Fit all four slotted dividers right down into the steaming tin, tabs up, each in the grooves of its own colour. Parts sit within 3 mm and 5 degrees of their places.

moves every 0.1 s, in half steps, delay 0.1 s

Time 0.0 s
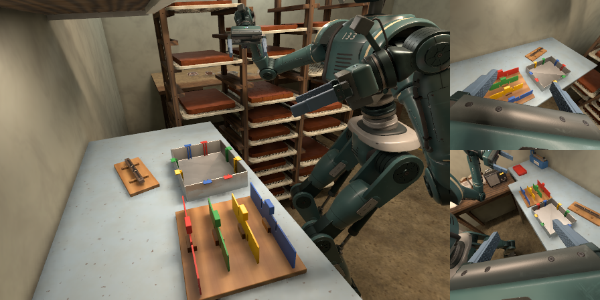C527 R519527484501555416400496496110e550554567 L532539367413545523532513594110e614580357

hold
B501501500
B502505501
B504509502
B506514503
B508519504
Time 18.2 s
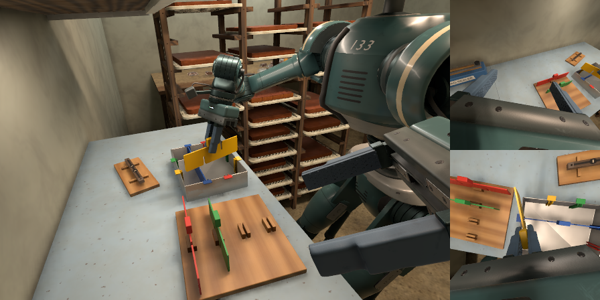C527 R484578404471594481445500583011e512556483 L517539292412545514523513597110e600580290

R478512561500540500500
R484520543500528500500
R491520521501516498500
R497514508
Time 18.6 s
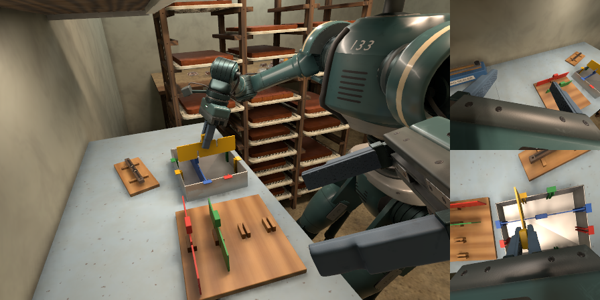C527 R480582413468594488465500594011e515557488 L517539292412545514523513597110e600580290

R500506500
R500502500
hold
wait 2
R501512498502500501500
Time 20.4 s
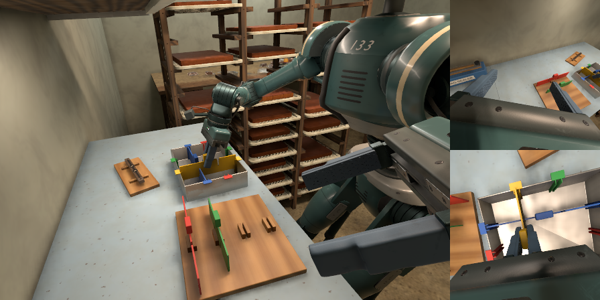C527 R481598413467594489465499594011e520564490 L517539291412545514522513597110e600580290

R500522500
R502518501
R500514500
R500508500
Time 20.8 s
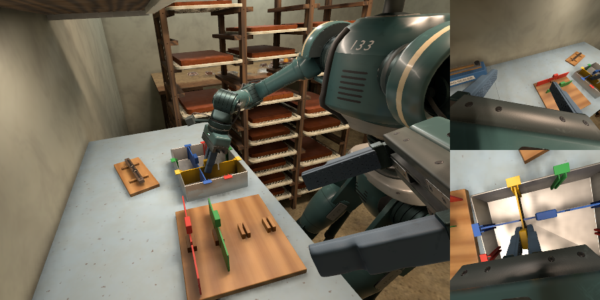C527 R481601413467594488465499594011e521565490 L517539291412545514522513597110e600580290

hold
hold
R500500500
hold
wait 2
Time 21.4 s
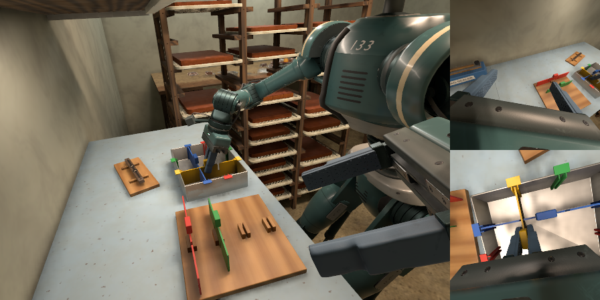C527 R481601413467594488465499594011e521565490 L517539291412545514522513597110e600580290

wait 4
R500500500500500500514
hold
hold
hold
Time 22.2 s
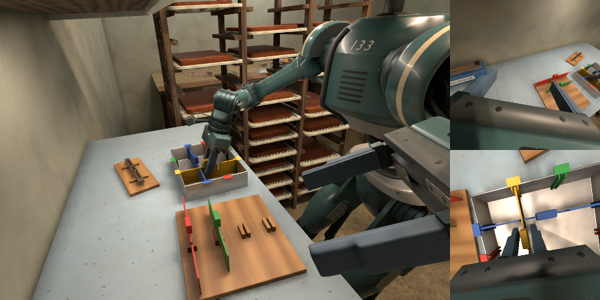C527 R481601413467594488465499594025e521565490 L517539291412545514522513597110e600580290

R500494500
R500474500
R501448498
R500422493500496500500
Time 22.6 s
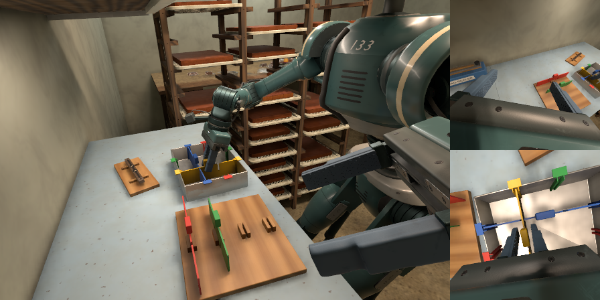C527 R481596413467594488465499594025e519563490 L517539291412545514522513597110e600580290

R497412480500488500503
R495428451500470500500
R494454422500452500505
R493478404500442500500
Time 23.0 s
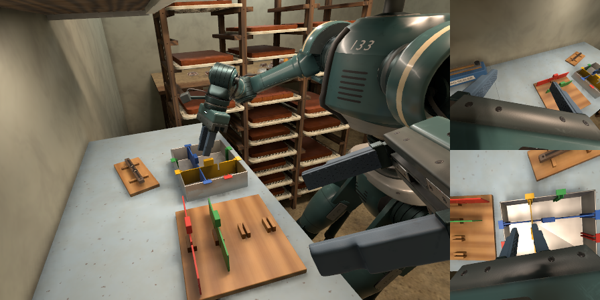C527 R480582404470594482447499585031e513556482 L517539292412545514522513597110e600580290

R493492401500440500503
R493500401500438500500
R493500401499438502500
R493500401497438500500
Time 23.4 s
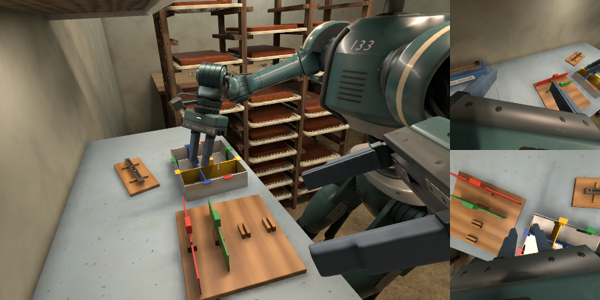C527 R479581383481594472416499554034e508553468 L517539291412545514522513597110e600580290

R493500401497438500505
R494500402497440500500
R493502404499440502500
R494508407499440502500
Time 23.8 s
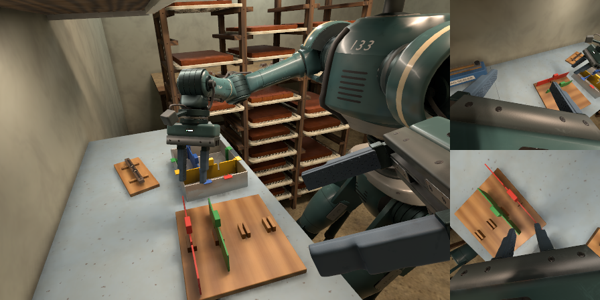C527 R478581363496594465401500513039e506548450 L517539292412545514522513597110e600580290

R494514412499442502500
R496518426497452500500
R496516446497464500500
R496512469500478500500
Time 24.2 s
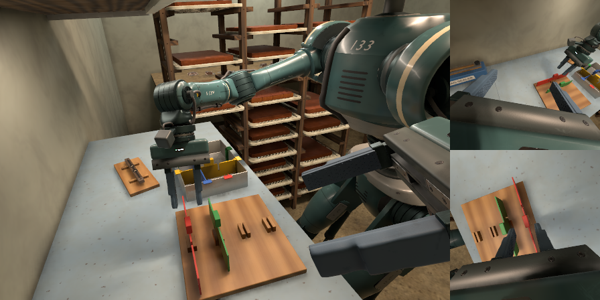C527 R477584347508593465402500478039e509543432 L517539291412545514522513597110e600580290

R498506483500490500500
hold
R498502499499500502500
R500500500
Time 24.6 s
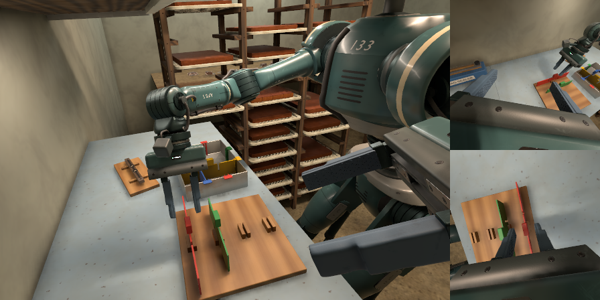C527 R477585345510593465404500473039e510542429 L517539291412545514522513597110e600580290

hold
hold
R500504500500500500495
R501520498
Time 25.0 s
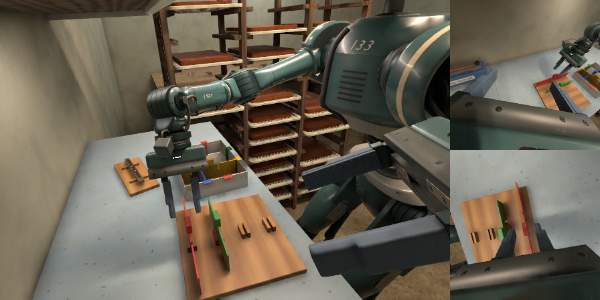C527 R477585345509593465404500473036e510542429 L517539291412545514522513597110e600580290

R504538495500500500490
R503552492
R503554492500500500495
R502548494
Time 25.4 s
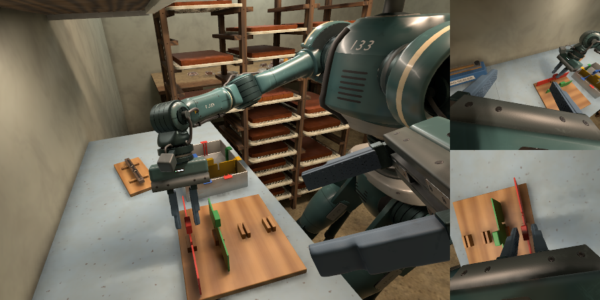C527 R478595344510593465404500473021e511546427 L517539291412545514522513597110e600580290

R501536496
R501520498
R501508498
R500500500
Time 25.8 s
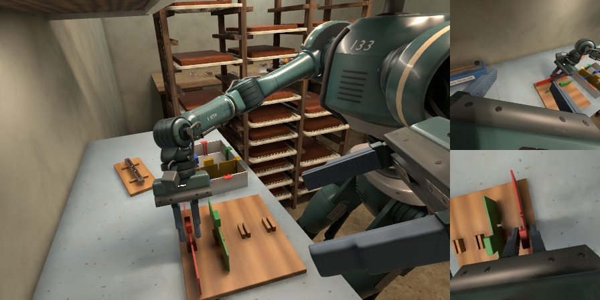C527 R478600343510593465404500473021e513548426 L517539291412545514522513597110e600580290

R500500500500500500478
hold
hold
hold
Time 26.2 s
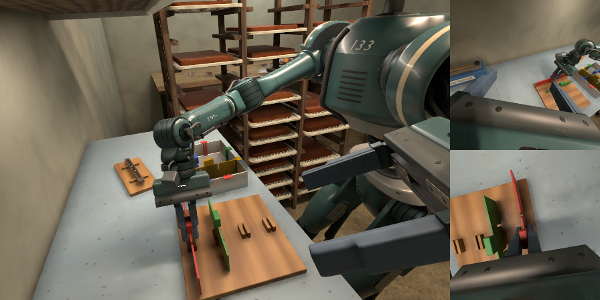C527 R478600343510593465404500473011e513548426 L517539291412545514522513597110e600580290

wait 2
R500474500
R500446500
R502418501500502500500
R502410507500506500500e487472510
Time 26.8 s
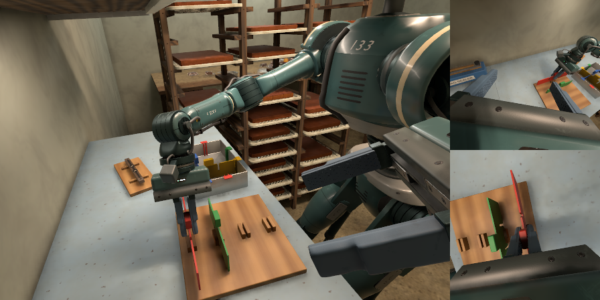C527 R478593343509593465404500473011e511544428 L517539291412545514522513597110e600580290

R501416521500524500500e482482534
R501436538500540500500e479498554
R502466550501552498500e480508568
R503490552500556497500e486518565
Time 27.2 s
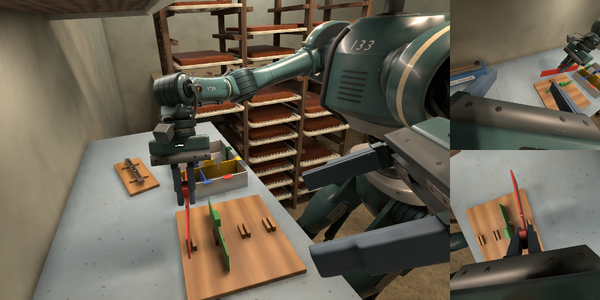C527 R478577349502593464400499493011e507543437 L517539291412545514523513597110e600580290

R503502552500558497500e492524560
R501502554500560500500
R501502554500560500500
R503502555500558500500
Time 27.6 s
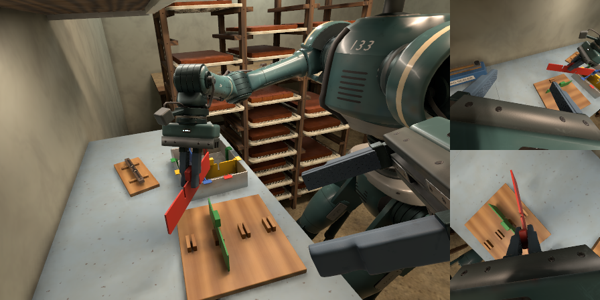C527 R478577360487593466406500535011e506547449 L517539291412545514523513597110e600580290

R502502557501558498500
R502502557501560498500
R502502557500560500500
R504502556500558500500
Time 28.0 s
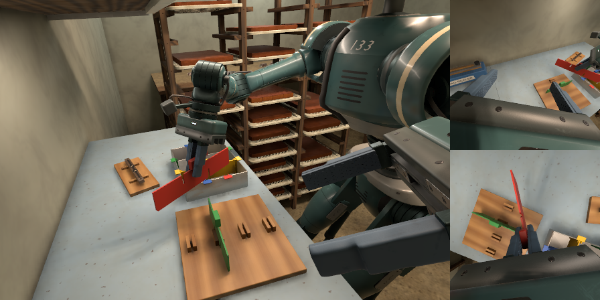C527 R478577372474593475429500571011e506550457 L517539291412545514523513597110e600580290

R504502556500558500500
R503502558501560498500
R503500558501560498500e495480529
R505500559500558500500e488450539
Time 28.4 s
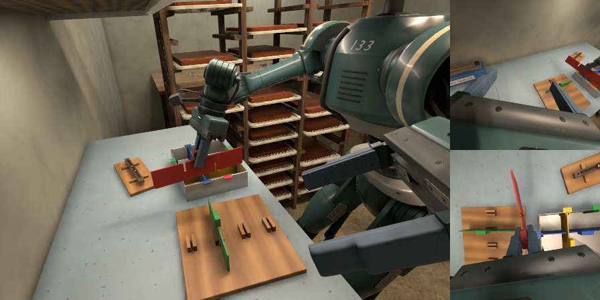C527 R479577384466593487465500594011e506550463 L517539291412545514523513597110e600580290

R506498558500558500500e487438540
R509500557498560499500e490440533
R507500556500560500500e494444528
R508500559500560500500e496442528
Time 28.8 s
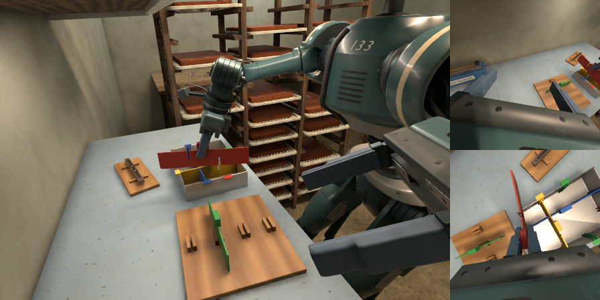C527 R480578396463593502506500600011e504538470 L517539291412545514523513597110e600580290

R508500559500558500500e498434526
R509500557498558499500e500444523
R509500557500560497500e504452521
R509500557501560498500e505448519
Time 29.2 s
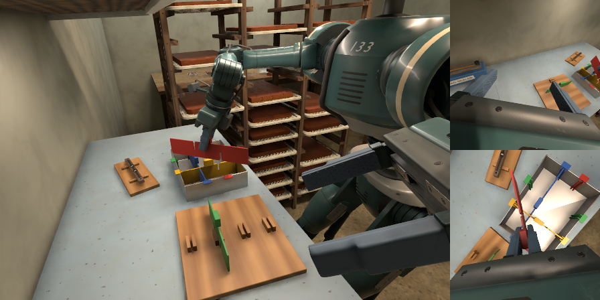C527 R482578408468593516547501589011e504526475 L517539291412545514523513597110e599581289

R510500559500560500500e507458520
R512500557500558500500e509466525
R511500554500558500500e507480523
R511504551500554500500
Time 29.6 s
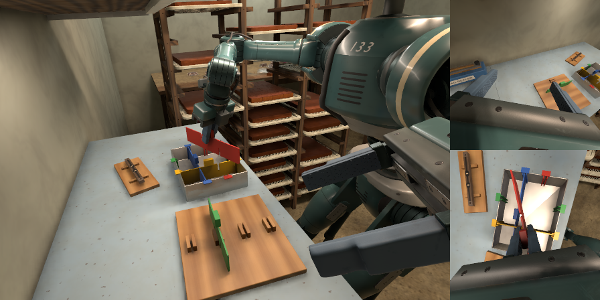C527 R484578420478593529579500561011e505519480 L516539291412545514523513597110e599580290

R508512542500544500500
R507520530500532500500
R503518515501518498500
R501514506
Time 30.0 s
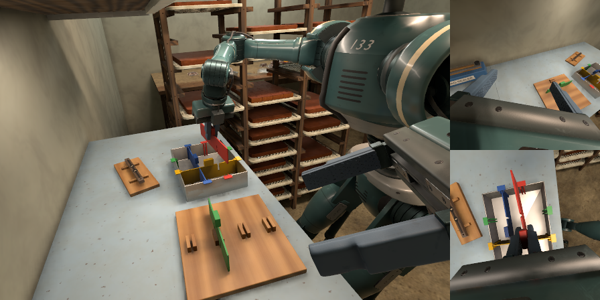C527 R485581428487593534593500536011e506521484 L516539292412545514523513597110e600580290

hold
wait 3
R500500500
hold
hold
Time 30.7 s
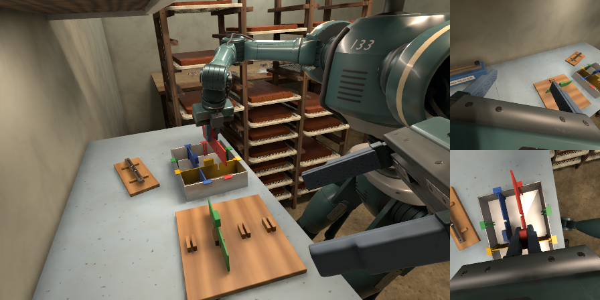C527 R485582428488593534594500535011e506521483 L517539291412545514522513597110e600580290

R500512500
R500526500
R500530500
R501528498
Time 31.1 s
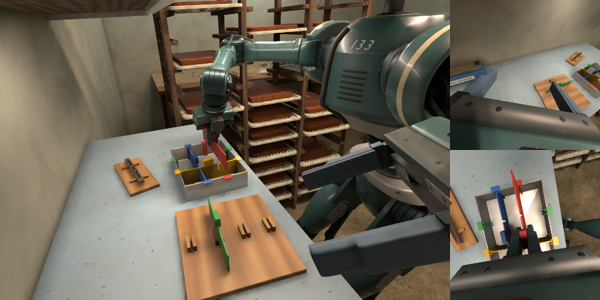C527 R485586429488593534594499535011e506524483 L516539291412545514522513597110e600580290

R501526498
R500524500
R500522500
R500524500
